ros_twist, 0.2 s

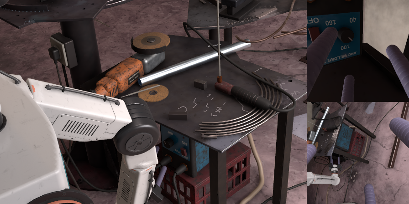R 681 -332 736, 50 75 -44, 82 -57 -2, 116. L 568 475 292, 75 66 0, -65 73 -22, 80. Camera -13 -632 1377, 39 72 -57, 85 -53 -8

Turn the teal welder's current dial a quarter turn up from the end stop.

right_twist: {linear: {x: 0.000, y: 0.000, z: 0.000}, angular: {x: 0.00, y: 0.00, z: 0.00}}
right_gripper: {position: 0.116}
left_twist: {linear: {x: -0.004, y: -0.002, z: -0.002}, angular: {x: 0.01, y: 0.01, z: 0.02}}
left_gripper: {position: 0.080}
